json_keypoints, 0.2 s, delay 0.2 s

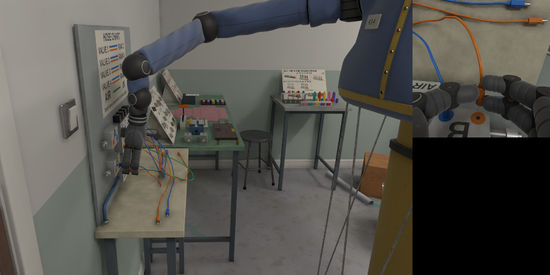R 881 -278 139, 15 -6 -99, 19 98 -3, 3, tips 0 -14 159, 15 9 161, -15 13 161. Base. Camera 870 772 606, -22 -92 -32, -97 23 1
{"arm": {"points": [862.9, -270.0, 257.5, 878.5, -288.8, 139.4, 882.9, -266.5, 138.7], "thumb": [0.0, -14.2, 158.9], "index": [15.2, 9.5, 160.8], "middle": [-15.2, 12.5, 161.2]}, "base": [0.0, 0.0, 0.000]}

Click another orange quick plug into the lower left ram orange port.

{"arm": {"points": [872.2, -272.7, 256.3, 888.2, -290.4, 138.3, 892.1, -270.7, 137.6], "thumb": [0.0, -1.2, 150.8], "index": [15.2, -2.5, 153.7], "middle": [-15.2, -0.4, 154.1]}}
